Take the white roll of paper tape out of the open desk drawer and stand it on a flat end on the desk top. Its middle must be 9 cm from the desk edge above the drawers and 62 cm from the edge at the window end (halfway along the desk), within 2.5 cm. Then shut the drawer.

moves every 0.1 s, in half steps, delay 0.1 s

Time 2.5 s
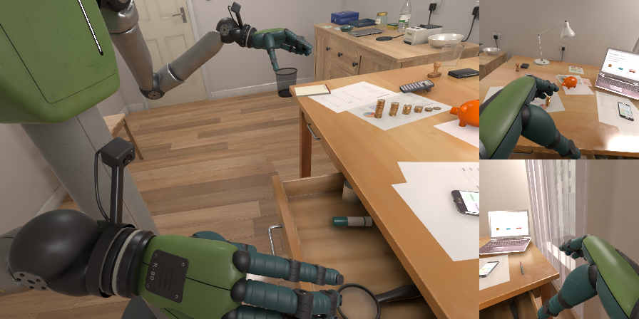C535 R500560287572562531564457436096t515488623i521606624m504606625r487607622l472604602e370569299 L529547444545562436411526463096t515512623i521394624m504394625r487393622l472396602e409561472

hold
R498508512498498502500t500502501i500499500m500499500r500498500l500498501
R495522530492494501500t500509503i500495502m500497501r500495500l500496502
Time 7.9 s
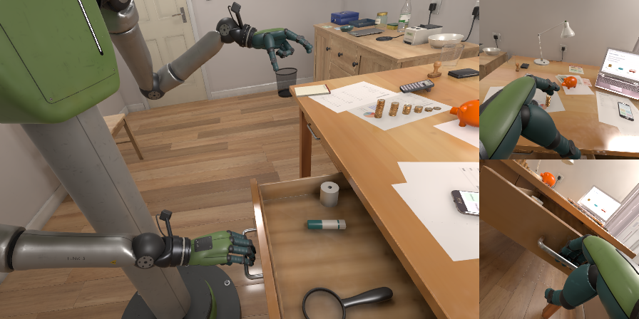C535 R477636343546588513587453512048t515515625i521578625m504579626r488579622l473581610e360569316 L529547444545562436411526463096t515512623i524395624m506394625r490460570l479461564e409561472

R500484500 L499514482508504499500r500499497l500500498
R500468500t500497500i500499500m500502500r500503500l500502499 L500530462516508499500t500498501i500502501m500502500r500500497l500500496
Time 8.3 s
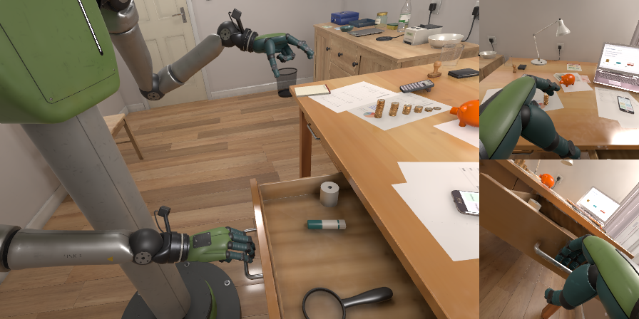C535 R477632343545588513588453511049t515514625i521578625m504580626r488580622l473581609e359568315 L529552438543568440410530469096t515511623i524395625m506395625r490460567l479461561e409562471

R470480497503502509500t500494500i500508500m500507500r500506500l500507500 L499564417538514500500
R458494497504502511500t500498500i500504500m500502500r500501500l500502500 L500566415538514500500t500497501i500502500m500503500
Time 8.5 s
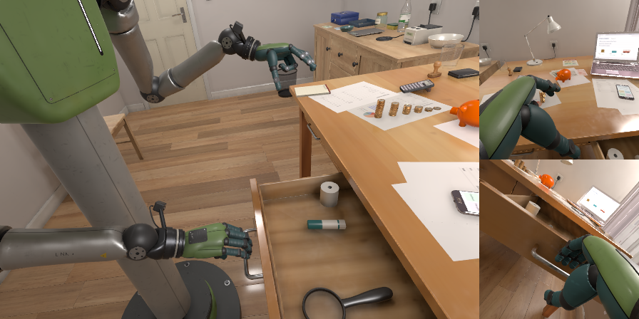C535 R474628343543589514589455511052t515513624i521579625m504581626r488582622l473583609e357567313 L529559429540576448408534478096t515509624i524397625m506397625r490460566l478461560e410563468

R454500499506502513500t500494500i500508500m500506500r500506500l500506500 L499568417538514500500t500495501
R452506498506502513500t500498500i500503500m500501500r500502500l500501500 L500568413539516498500t500490502i500503501m500504501r500500498l501500498
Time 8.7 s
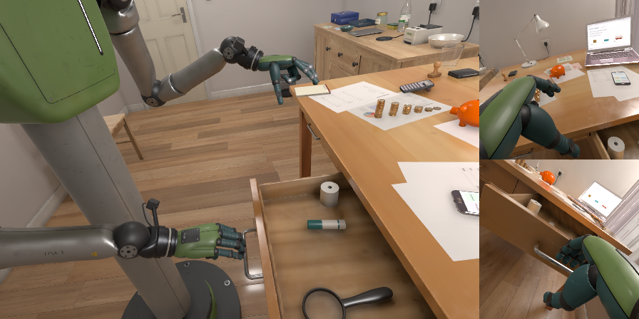C535 R469628343539591515591459509059t515510625i521583625m504584626r488584622l473586609e353566312 L529566421538582458407536488094t515508624i524399625m506398625r490460566l478461560e412565464

R462516498504502513500t500493500i500507500m500507500r500507500l500505499 L500568413539516498500t500498500i500501500m500501500r499500500l501500500
R476526498504500513500t501498500i500502500m500502500r500502500l500501500 L498568415538514500500t500493501i500506501m500505500r500500499l500500499
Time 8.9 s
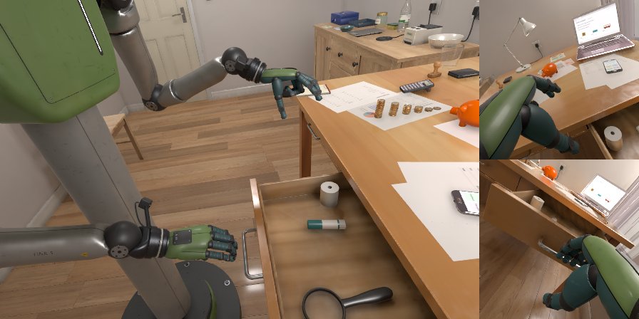C535 R464629343535592517593464508064t514507625i521586625m504586626r488587622l473589609e350564311 L528574411536588468407538499087t515502626i524399626m506400626r490460565l479461559e414568459

R488532500504500511500t501493500i500507500m500507500r500507500l500505498 L498570413538514500500t500503499i500500499m500501500r500500501l500500501
R496530497505502509500t500489500i500510500m500510500r500510500l500509496 L498570411538514500500t500500499i500503499m500504500e526512452
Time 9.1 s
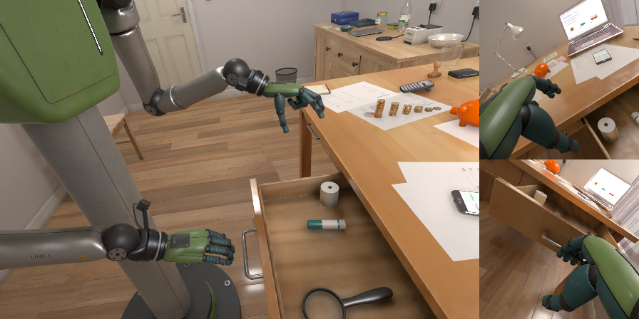C535 R461632343530594518594468507069t515505625i521589625m504589626r488590622l473591608e349564310 L528582402534592479407537509083t515501626i523403626m506402625r490460565l479461559e415570453

R500518500t500487500i500510501m500513500r500513500l500510495 L500570415538514500500t500502500i500499500m500501500e541506474
Rl499509496 L501570417536514500500t500491501i500505501m500506500r500500499l500499498e546502477
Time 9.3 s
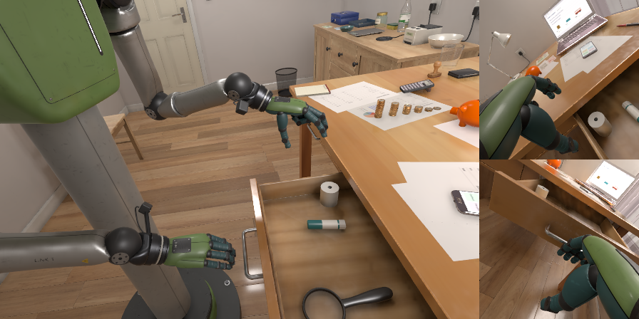C535 R461635343528594519595471506084t515497625i521596626m504596626r488597622l473594607e350564309 L528590393534594491408535519084t515502625i523403625m506404626r490460566l479461560e418571448

Ri500504499 L503574417537514498500t500498500i500503500m500502500r500500501l501500500e553500474
L507576422537514498500t500492500i500505500m500504500r500500499l500500499e565496476
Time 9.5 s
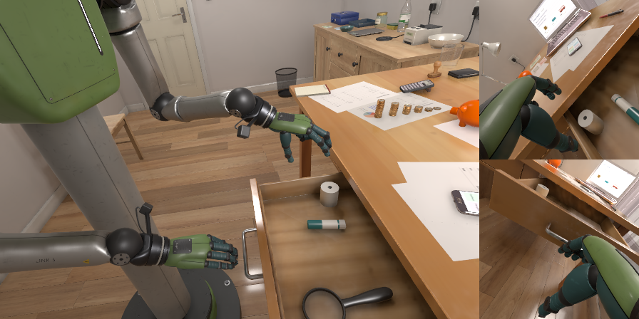C535 R461636343528594519595471506094t515492624i521600626m504602626r488603622l473599605e351564309 L528597384534594503410531529078t515498626i523405626m506406626r490460565l478461559e423571445

L513580435540516501500t500506499i500498500r500500501l500500501e579490478
Ri500501500 L522580453542518501500t500500499i500503500m500503500e577488474
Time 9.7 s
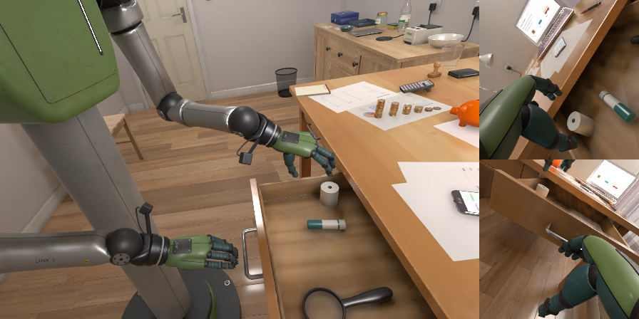C535 R461636343528594519595471506095t515492624i521602625m504602626r488603622l472601604e351564309 L529606377535593515412527538074t515496625i523407626m506408626r490460566l479461559e430571442

L528570480543516499500i500502500e561488472
L531558499541516499500t500499499i500502499m500502500
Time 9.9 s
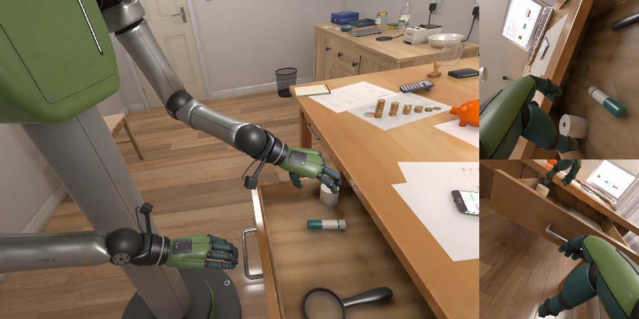C535 R461636343528594519595471506096t515492624i521603625m504602626r488603622l472601604e351564309 L532615373536589528415520548075t515499625i523408626m506409626r490460566l478461559e439570439

L528542513530512501500t500497500i500502500
L521528518518508501500t500493500m500504499r500500499l501500499
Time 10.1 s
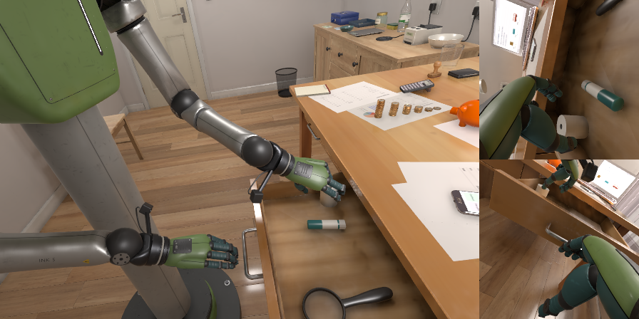C535 R461636343528594519595471506096t515492624i521602625m504602626r488603622l472601604e351564309 L535620374538584539417512555073t515498624i523409626m506410626r490460566l478461560e444569436

L510514512508504499500t500485500i500506500m500508499r500500497l501500497
L503504505t500499500i500499500m500501500r500499500l501500500
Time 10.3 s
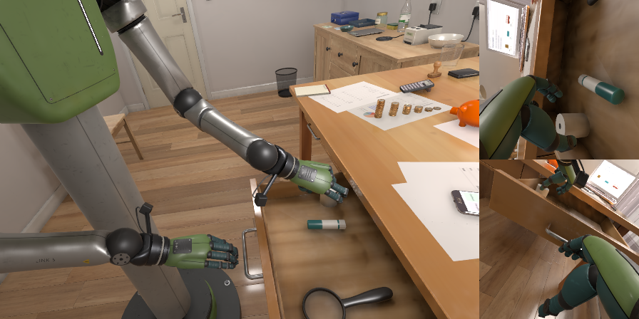C535 R461636343528594519595471506096t515492624i521602625m504602626r488603622l472601604e351564309 L537623376539582542419509558067t515493625i523410626m506412625r490460566l479461559e447568436

L500498500500500500500t500504500i500500499m500497501r500500501l500500501
L500498500
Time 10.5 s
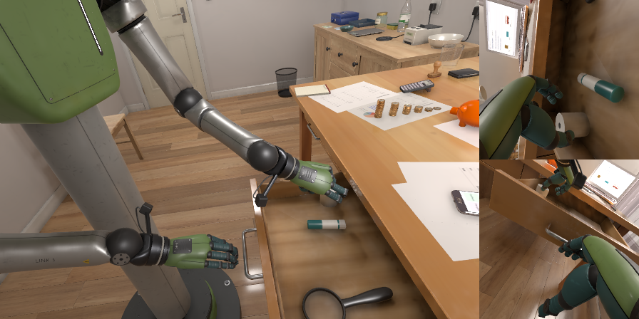C535 R461636343528594519595471506096t515492624i521602625m504602626r488603622l472601604e351564309 L537623376539582543419509558061t515489625i523412626m506415625r490460565l479461558e447568436

L502502502i500501500m500499500
L511512510
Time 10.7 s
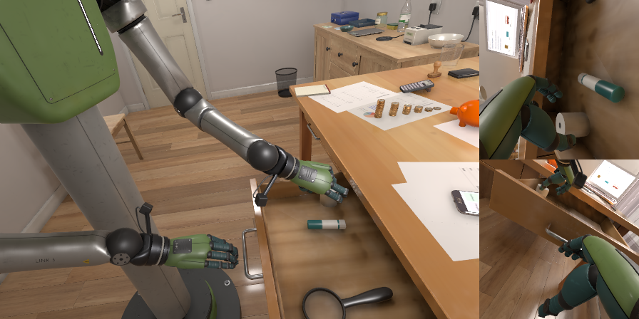C535 R461636343528594519595471506096t515492624i521602625m504602626r488603622l472601604e351564309 L537623376539582543419509558068t515494625i523411625m506411626r490460566l479461559e447568436

L519522521i500501501m500500499
L527530531t500496500i500503500m500502500r500500499
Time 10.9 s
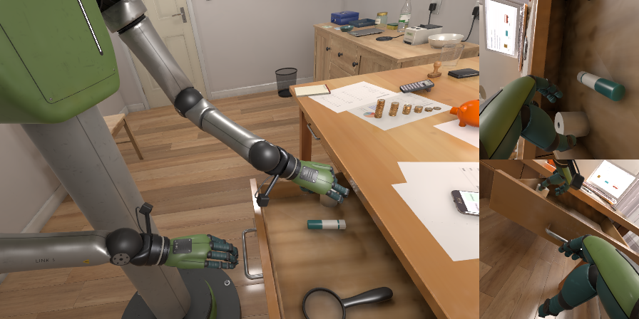C535 R461636343528594519595471506096t515492624i521602625m504602626r488603622l472601604e351564309 L539625378539582543419509558068t515494625i523412626m506412625r490460566l479461559e447568436

L531534533t500499500i500501500r499500500
L526530529t500497500r500500499
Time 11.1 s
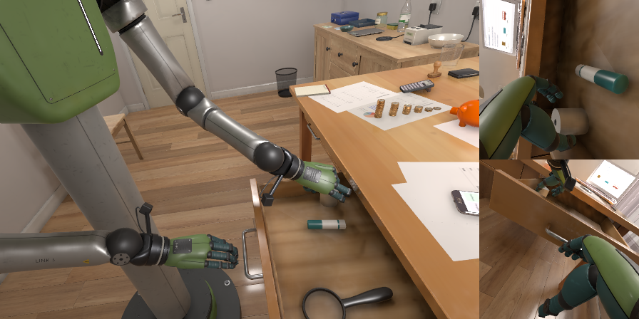C535 R461636343528594519595471506096t515492624i521602625m504602626r488603622l472601604e351564309 L542628382539582543419509558065t515493625i523413626m506413625r490460566l479461559e449567436

L517522521t500501500r500500501
L511512510
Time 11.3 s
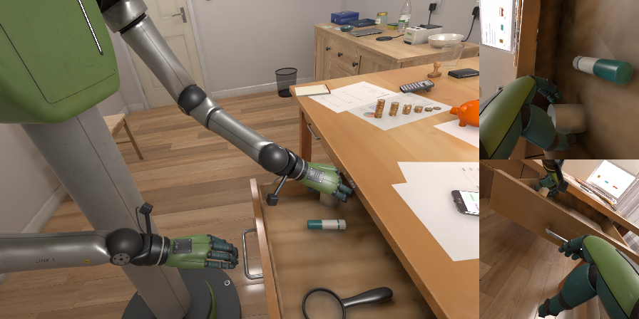C535 R461636343528594519595471506096t515492624i521602625m504602626r488603622l472601604e351564309 L544631384539582543419509558064t515492625i523413626m506414625r490460566l479461559e450567437

Lt500501500
hold
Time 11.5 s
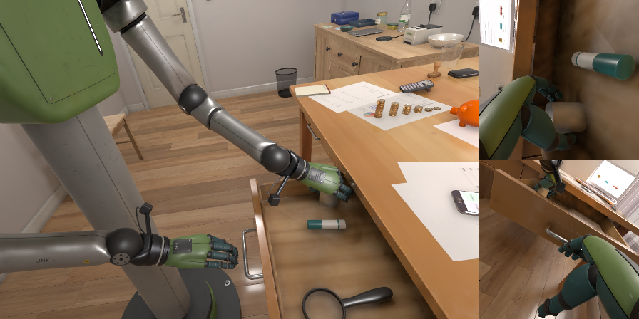C535 R461636343528594519595471506096t515492624i521602625m504602626r488603622l472601604e351564309 L546632385539582543419509558065t515493625i523413626m506414625r490460566l479461559e451566437

L498498500t500498500i500501500m500503500
Lt500493500i500507500m500508500
Lt500489500i500511500m500512500
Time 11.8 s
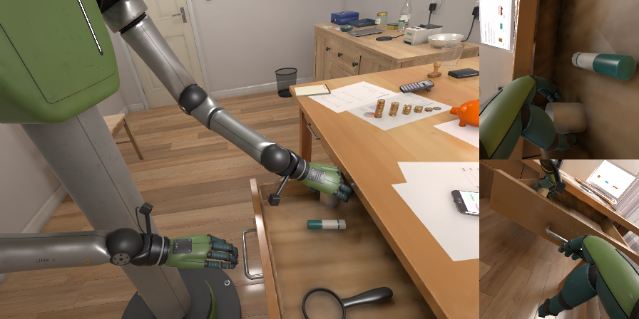C535 R461636343528594519595471506096t515492624i521602625m504602626r488603622l472601604e351564309 L545632385539582542419509558064t515493625i523413626m506414625r490460566l479461559e451566437

Lt500489500i500511500m500507500
Lt500504500i500505500m500505500
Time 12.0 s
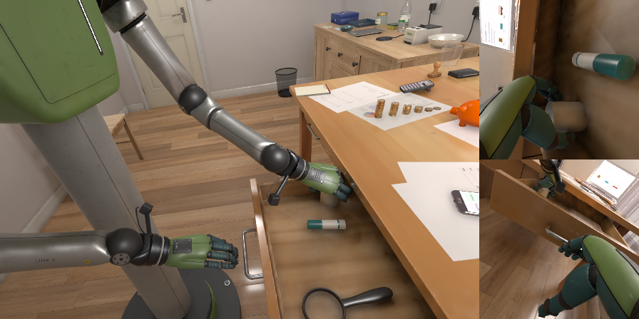C535 R461636343528594519595471506096t515492624i521602625m504602626r488603622l472601604e351564309 L545632385539582542419509558053t515488625i523419626m506421625r490460566l479461559e451566437

Lt500501500i500501500m500501500
Lt501486498i500507499m500507498r500500498l500500499
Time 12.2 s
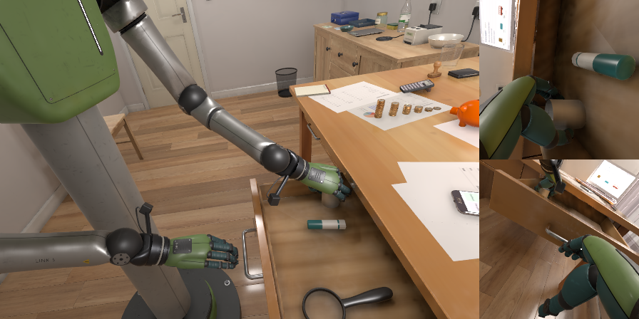C535 R461636343528594519595471506096t515492624i521602625m504602626r488603622l472601604e351564309 L545632385539582542419509558047t515485625i524423626m506424626r490460566l479461559e451566437

Lt502469493i499514497m500513496r500500497l500500497
Lt503462489i498519496m500518494l501500497
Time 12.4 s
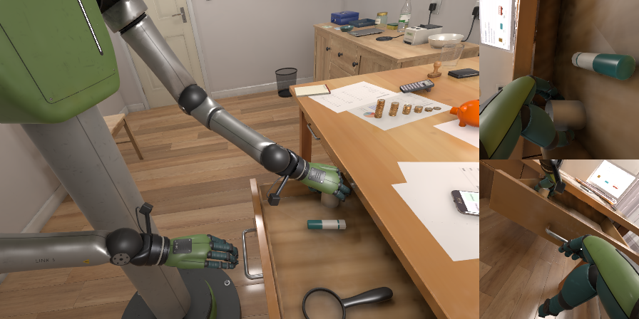C535 R461636343528594519595471506096t515492624i521602625m504602626r488603622l472601604e351564309 L545632385539582543419509558046t515485625i524424626m506426625r490460566l479461559e451566437

Lt502469491i498517496m500515495r500500497
Lt502472493r500500497l501499498
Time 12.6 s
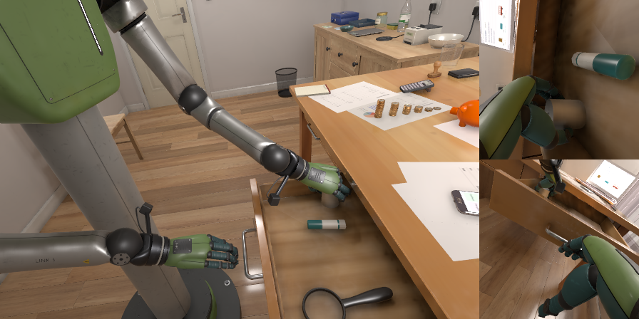C535 R461636343528594519595471506096t515492624i521602625m504602626r488603622l472601604e351564309 L545632385539582543419509558042t515482624i524424625m506427625r490460564l479461557e451566437

Lt502477495i499514498m500512497l501500498
Lt501481496i499512498m500510497r500500497l500500498
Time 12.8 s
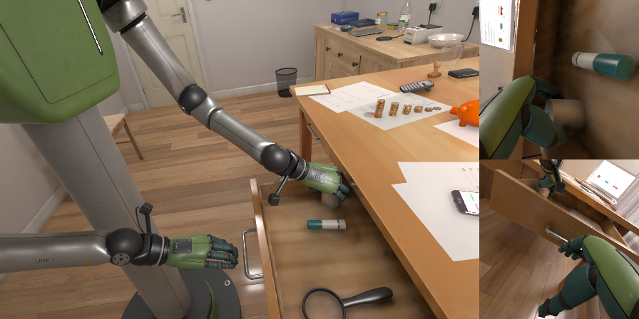C535 R461636343528594519595471506096t515492624i521602625m504602626r488603622l472601604e351564309 L545632385539582542419509558042t515483624i524425625m506427625r490460562l479460556e451566437

Lt501485497i499509498m500508498r500500497l500500498
Lt501489499i499508499m500506499l500500498
L498498500t501491499i499506499m500505499r500499497l500499498
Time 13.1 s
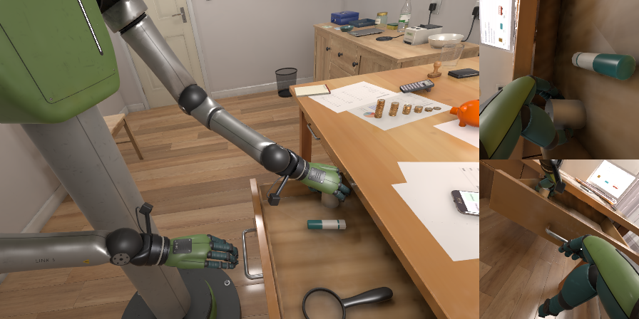C535 R461636343528594519595471506096t515492624i521602625m504602626r488603622l472601604e351564309 L545632385539582542419509558043t515483624i524425626m506427625r490460560l479460554e451566437

L490486498t501489499i499507499l500499498
L482468499t501488498m500505499
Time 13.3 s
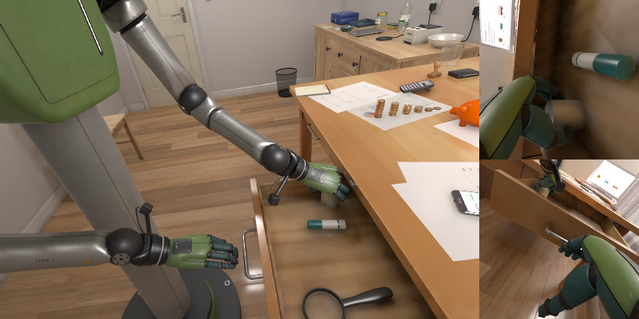C535 R461636343528594519595471506096t515492624i521602625m504602626r488603622l472601604e351564309 L545632385539582542419509558043t515484625i524425625m506427625r490460558l479460553e450566437

L474450500t501487498m500506499r500499499l500499499
L470438499t501486498
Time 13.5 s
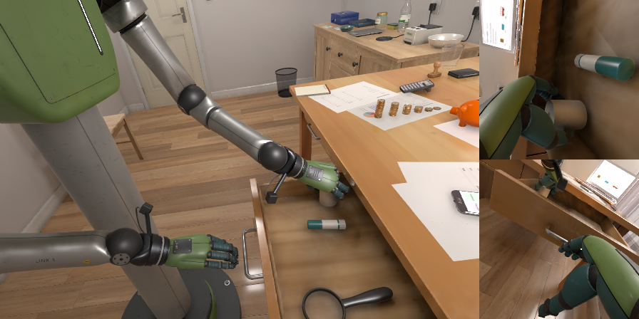C535 R461636343528594519595471506096t515492624i521602625m504602626r488603622l472601604e351564309 L543629385539582542419509558043t516484625i524425625m506427625r490459557l478459552e449567439

L478424496t501485498i499508499m500506498r499499499e495496530
L488410498t500485498r499499499
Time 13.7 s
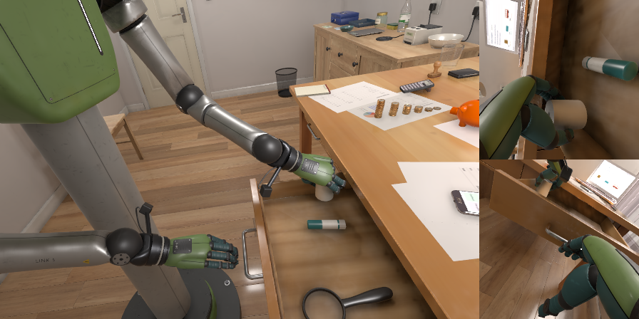C535 R461636343528594519595471506096t515492624i521602625m504602626r488603622l472601604e351564309 L540622385539582542419509558043t516484624i524425625m506427626r490459557l478459551e447567442

L498404502r500498499
L507402507t500486498
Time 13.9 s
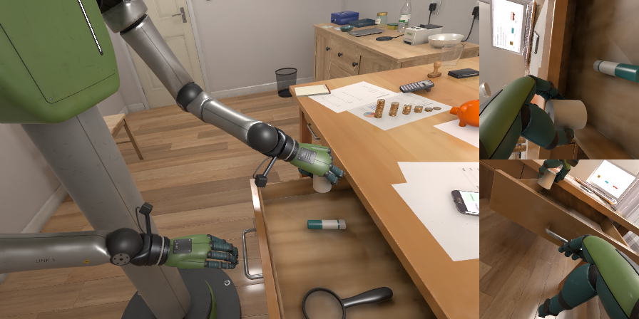C535 R461636343528594519595471506096t515492624i521602625m504602626r488603622l472601604e351564309 L538613385539582542419509558043t516484625i524425626m506428625r490458556l478458551e447566445

L525412518
L547426534
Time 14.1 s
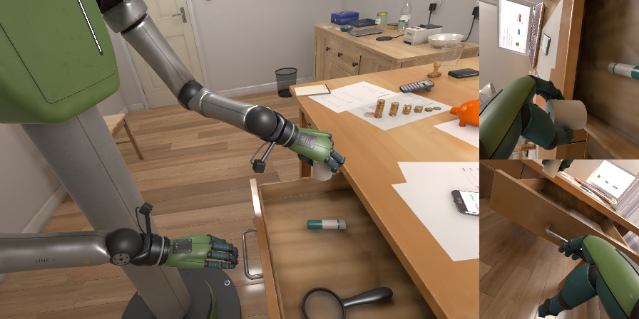C535 R461636343528594519595471506096t515492624i521602625m504602626r488603622l472601604e351564309 L539602385539582542419509558043t516484624i524425626m506428625r490457556l478458551e449565447

L563456547
L576478557
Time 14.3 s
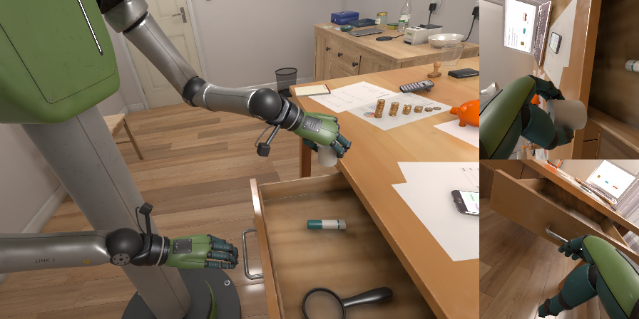C535 R461636343528594519595471506096t515492624i521602625m504602626r488603622l472601604e351564309 L544594389539582542419509558043t516484624i524425626m506428625r490457556l478458551e453563449

L581494560e542470525
L579500560
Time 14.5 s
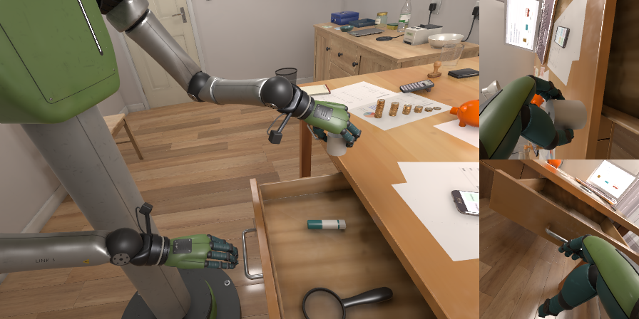C535 R461636343528594519595471506096t515492624i521602625m504602626r488603622l472601604e351564309 L552591395539582543419509558043t516484624i524425626m506428625r490457556l478458551e457560451

L579502562500500500500
L575502559
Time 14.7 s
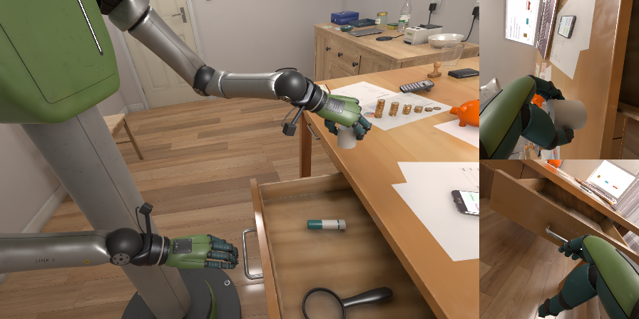C535 R461636343528594519595471506096t515492624i521602625m504602626r488603622l472601604e351564309 L561591401539582543419509558043t515484624i524425626m506428625r490457556l478458551e461557454

L565508549
L549518536
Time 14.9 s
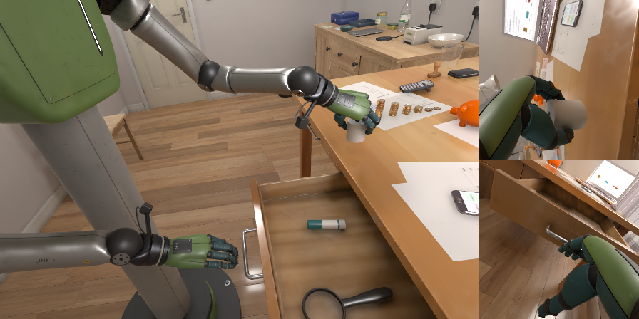C535 R461636343528594519595471506096t515492624i521602625m504602626r488603622l472601604e351564309 L569592408539582543419508558043t515484624i524425626m506428625r490457556l478458551e465554455

L529532521
L513540510
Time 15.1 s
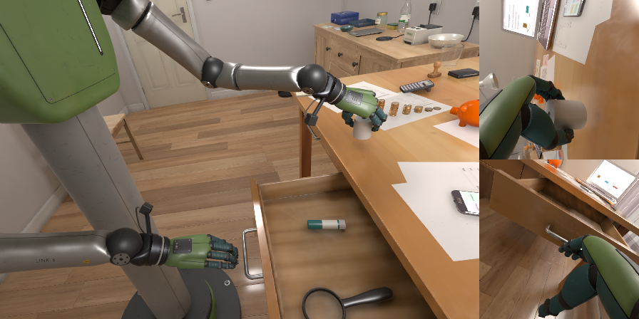C535 R461636343528594519595471506096t515492624i521602625m504602626r488603622l472601604e351564309 L575594412539582543419508558043t515484624i524425626m506428625r490457556l478458551e468552455

L502536502
L500526500
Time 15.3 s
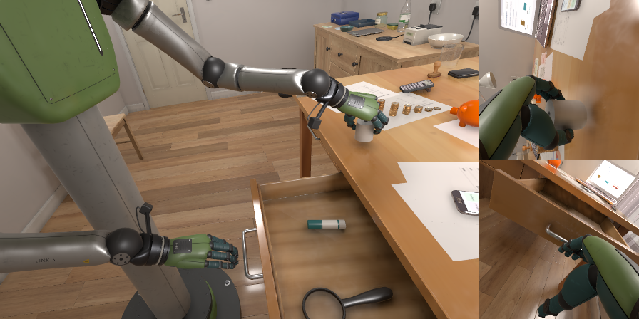C535 R461636343528594519595471506096t515492624i521602625m504602626r488603622l472601604e351564309 L577598414539582543419509558043t515484624i524425626m506428625r490457556l478458551e468553454

L500520498
L500514500
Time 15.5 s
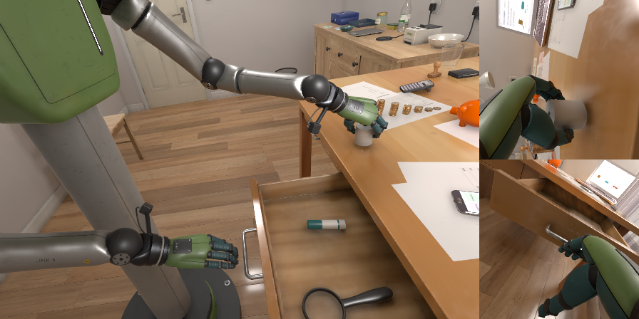C535 R461636343528594519595471506096t515492624i521602625m504602626r488603622l472601604e351564309 L577601414539582543419509558043t515484624i524425626m506428625r490457556l478458551e468553453

L500508500
hold
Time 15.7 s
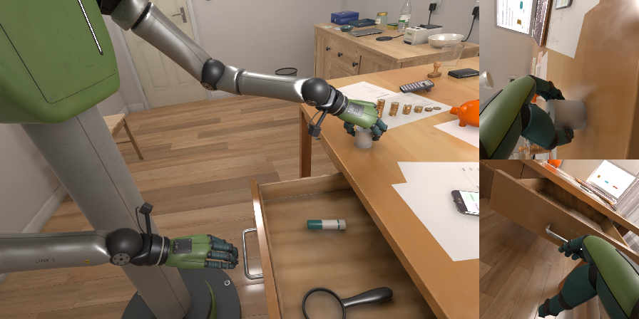C535 R461636343528594519595471506096t515492624i521602625m504602626r488603622l472601604e351564309 L577603414539582543419509558043t515484624i524425626m506428625r490457556l478458551e468553452

hold
Lt501490499i499506499m500504499
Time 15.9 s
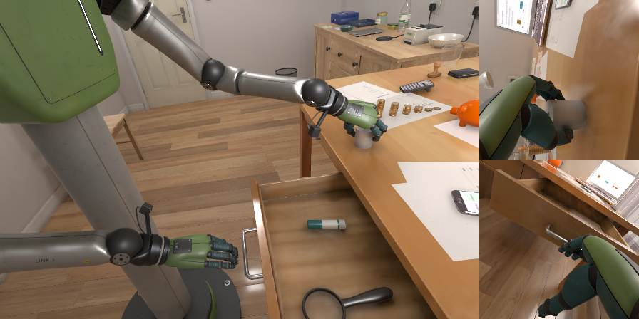C535 R461636343528594519595471506096t515492624i521602625m504602626r488603622l472601604e351564309 L577603413539582543419509558044t515485625i524425626m506427625r490457556l478458551e468554452

Lt500497500i500502500m500501500
Lt500501500i500499500m500499500
Lt500501500m500499500
Lt500502500i500498500m500498500
Lt500502500i500498500m500498500
Lt500505500i500494500m500493500r500501501l500501501
Lt500508500i500490500m500489500r500501502l500500503
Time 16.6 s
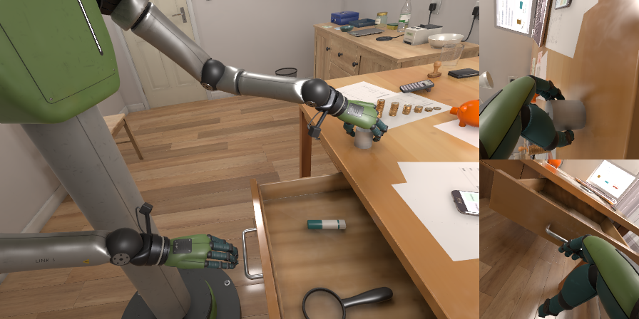C535 R461636343528594519595471506096t515492624i521602625m504602626r488603622l472601604e351564309 L577603413539582543419509558049t515487625i524422626m506424625r490457556l478458551e468554452

Lt500505500r500502506l500501503
Lr500501504l501503504
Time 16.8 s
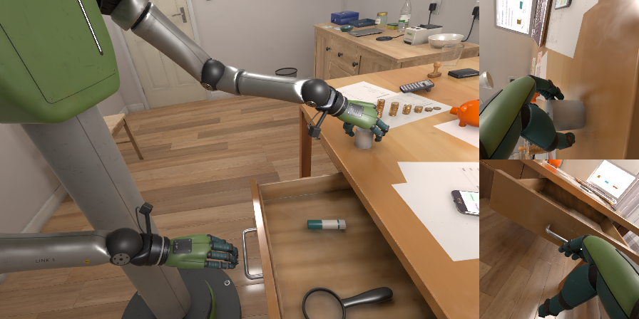C535 R461636343528594519595471506096t515492624i521602625m504602626r488603622l472601604e351564309 L577603413539582543419509558061t515492625i524416626m506417626r490458557l478459553e468554452

L498496500t500501500i500498500m500497500r500503504l501502505
L495478495t500503500i500497500m500496500r500501505l500500503
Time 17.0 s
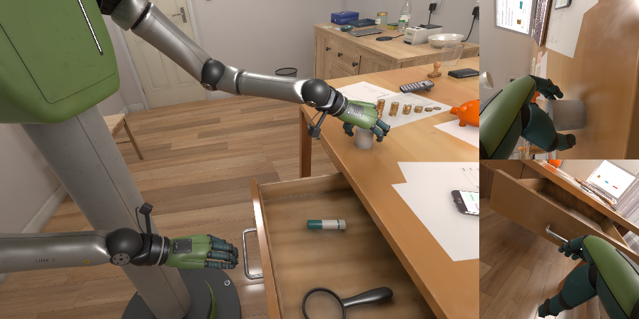C535 R461636343528594519595471506096t515492624i521602625m504602626r488603622l472601604e351564309 L577603413539582543419509558065t515493625i524413626m506414625r490459561l478461555e468554452

L489458492l500499503
L479442491t500506500i500494500m500494500l500500502
